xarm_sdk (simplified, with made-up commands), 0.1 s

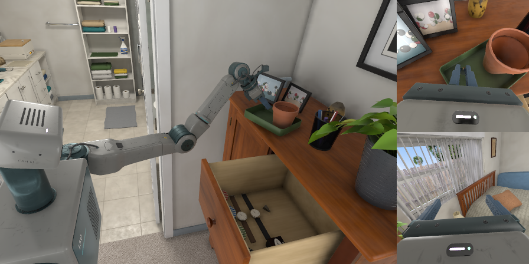R 395 -572 1576, 70 -71 -7, -72 -69 -12, 110. L 856 364 1404, 69 -16 -70, -26 -97 -4, 12. Camera 299 -451 1848, 24 80 -54, 96 -26 5
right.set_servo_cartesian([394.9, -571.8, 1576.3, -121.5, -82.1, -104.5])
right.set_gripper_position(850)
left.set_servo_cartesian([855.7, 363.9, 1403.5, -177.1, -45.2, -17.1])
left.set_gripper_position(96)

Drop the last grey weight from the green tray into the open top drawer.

right.set_servo_cartesian([394.3, -572.1, 1576.3, -121.0, -82.1, -105.0])
left.set_servo_cartesian([855.3, 363.6, 1430.4, -177.0, -45.3, -17.2])
left.set_gripper_position(3)
